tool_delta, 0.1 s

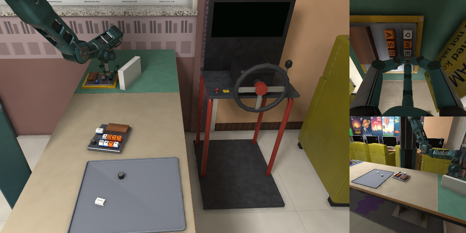R -346 646 1280, 0 100 0, 89 0 -46, 9, tips 0 -17 152, 13 7 152, -7 4 152. Base. Camera 1495, 0 58 81, 100 -1 0

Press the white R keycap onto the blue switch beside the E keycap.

R500500504500500500491t500505498i495497497m503498499 B500500500
